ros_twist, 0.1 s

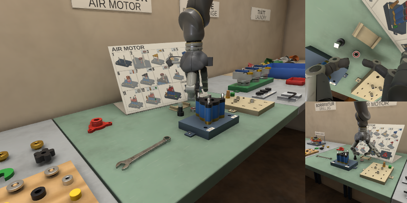R 598 -111 52, 0 1 -100, 50 -86 -1, 33, tips 0 -30 157, 30 125 157, 0 26 160, -30 121 160. Base. Camera 160 424 250, 76 -58 -28, -62 -78 -7

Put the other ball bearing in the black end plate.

twist: {linear: {x: 0.008, y: -0.008, z: -0.033}, angular: {x: 0.01, y: -0.05, z: -0.16}}
gripper: {position: 0.026}
thumb: {thumb_x: 0.000, thumb_y: 0.029, thumb_z: -0.006}
index: {index_x: 0.000, index_y: -0.009, index_z: 0.009}
middle: {middle_x: 0.000, middle_y: 0.004, middle_z: -0.009}
ring: {ring_x: 0.000, ring_y: 0.000, ring_z: 0.000}
cmd_vel: {linear: {x: 0.000, y: 0.000}, angular: {z: 0.00}}
